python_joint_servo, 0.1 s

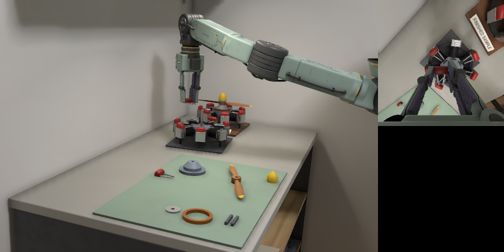R joints -29 104 83 63 80 102 3, 850 -36 162, -1 0 -100, -62 -78 0, 29. Torso joints 618. Base. Camera 262 1408 442, 36 -90 -24, -92 -38 5
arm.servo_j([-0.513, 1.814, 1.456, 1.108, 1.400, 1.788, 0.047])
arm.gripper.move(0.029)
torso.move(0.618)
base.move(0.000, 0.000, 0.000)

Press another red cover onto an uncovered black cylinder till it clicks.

arm.servo_j([-0.398, 1.809, 1.472, 1.038, 1.410, 1.774, 0.075])
arm.gripper.move(0.017)
